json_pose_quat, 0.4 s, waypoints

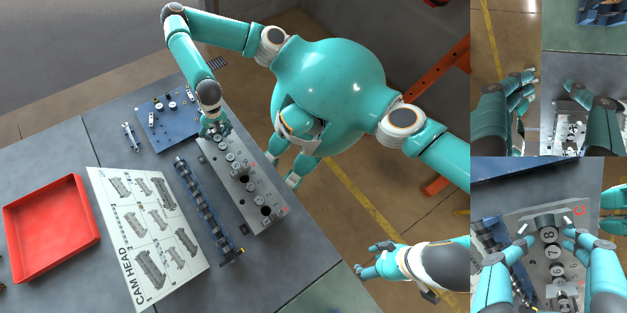R 353 -209 124, -1 0 -100, -92 39 1, 43, tips 0 -31 146, 12 30 147, -12 30 147. L 380 384 211, 0 1 -100, 97 -26 -1, 46, tips 0 33 146, 12 -31 147, -12 -31 147. Base. Camera 597 123 822, -29 -29 -91, -68 73 -1
{"right": {"position": [0.353, -0.209, 0.124], "rotation": [0.002, 0.551, -0.835, -0.002], "gripper": 0.043, "thumb": [0.000, -0.031, 0.146], "index": [0.012, 0.030, 0.147], "middle": [-0.012, 0.030, 0.147]}, "left": {"position": [0.380, 0.384, 0.211], "rotation": [0.004, -0.793, -0.609, -0.001], "gripper": 0.046, "thumb": [0.000, 0.033, 0.146], "index": [0.012, -0.031, 0.147], "middle": [-0.012, -0.031, 0.147]}, "base": [0.000, 0.000, 0.000]}

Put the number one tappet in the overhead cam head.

{"right": {"position": [0.353, -0.215, 0.180], "rotation": [0.000, 0.538, -0.843, -0.002], "index": [0.012, 0.029, 0.147]}}
